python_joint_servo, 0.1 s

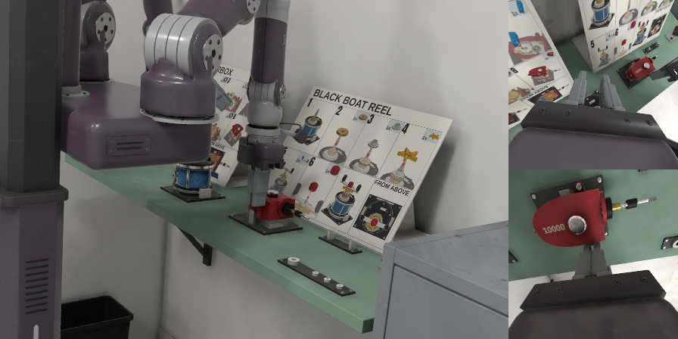R joints -26 57 -11 132 -9 3 -144, 342 -53 67, -1 -1 -100, -2 -100 1, 5. L joints 27 10 37 117 96 41 23, 427 210 217, 54 -46 -71, -65 -76 0, 28. Torso joints 722. Base. Camera -615 -1272 511, 59 77 -24, 80 -59 8
right.servo_j([-0.455, 0.987, -0.194, 2.310, -0.152, 0.054, -2.519])
right.gripper.move(0.005)
left.servo_j([0.464, 0.168, 0.650, 2.041, 1.679, 0.716, 0.402])
left.gripper.move(0.028)
torso.move(0.722)
base.move(0.000, 0.000, 0.000)

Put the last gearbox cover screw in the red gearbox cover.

right.servo_j([-0.451, 0.992, -0.194, 2.311, -0.053, 0.044, -2.630])
right.gripper.move(0.020)
left.servo_j([0.465, 0.169, 0.649, 2.040, 1.678, 0.716, 0.404])
